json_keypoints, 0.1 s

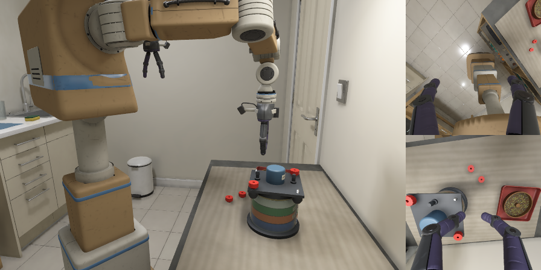R 412 -410 214, 0 0 -100, 86 51 0, 30, tips 0 -23 146, 0 23 147. L 327 117 443, 0 0 -100, 0 -100 0, 126, tips 0 75 146, 0 -74 147. Base. Camera -247 -875 467, 63 73 -25, 76 -65 -2
{"right": {"points": [411.5, -409.0, 334.3, 390.7, -422.3, 214.2, 433.1, -396.8, 214.3], "thumb": [0.0, -23.4, 145.9], "index": [0.0, 22.7, 146.7]}, "left": {"points": [327.4, 117.2, 563.4, 327.0, 44.4, 443.3, 326.9, 190.5, 443.5], "thumb": [0.0, 74.6, 146.0], "index": [0.0, -74.0, 146.6]}, "base": [0.0, 0.0, 0.000]}

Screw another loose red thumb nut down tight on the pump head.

{"right": {"points": [405.9, -371.6, 313.5, 388.6, -388.1, 193.3, 424.4, -353.7, 193.7], "thumb": [0.0, -23.5, 145.9], "index": [0.0, 22.4, 146.7]}, "left": {"points": [327.4, 117.3, 563.7, 327.1, 44.2, 443.7, 327.0, 190.3, 443.8]}, "base": [-0.1, 0.0, 0.000]}
